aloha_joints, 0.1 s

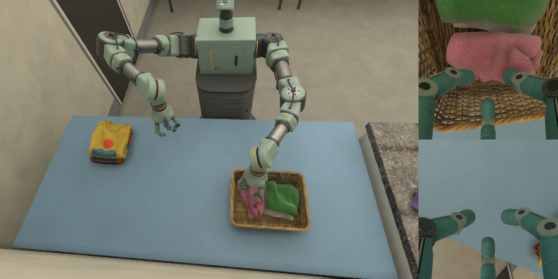R joints 132 43 -124 107 -94 92 -63, 476 -244 1009, 8 0 -100, 0 -100 0, 36, tips 0 -26 146, 23 13 146, -23 13 146. L joints 97 13 -101 47 -111 95 35, 690 133 901, 15 -3 -99, 86 50 11, 39, tips 0 28 146, 24 -14 146, -24 -14 146. Torso joints 280. Base. Camera 986 37 1835, -49 -10 -87, -8 99 -7
[1.691, 0.229, -1.759, 0.827, -1.932, 1.654, 0.616, 0.28, 0.000, 0.028, 0.146, 0.024, -0.014, 0.146, -0.024, -0.014, 0.146, 2.302, 0.749, -2.157, 1.875, -1.638, 1.602, -1.107, 0.25, 0.000, -0.026, 0.146, 0.023, 0.013, 0.146, -0.023, 0.013, 0.146, 0.280, 0.000, 0.000, 0.000]

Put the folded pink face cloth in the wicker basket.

[1.665, 0.230, -1.756, 0.833, -1.938, 1.627, 0.635, 0.29, 0.000, 0.029, 0.146, 0.025, -0.014, 0.146, -0.025, -0.015, 0.147, 2.302, 0.749, -2.157, 1.875, -1.638, 1.602, -1.107, 0.26, 0.000, -0.026, 0.146, 0.023, 0.013, 0.146, -0.023, 0.013, 0.146, 0.280, 0.000, 0.000, 0.000]
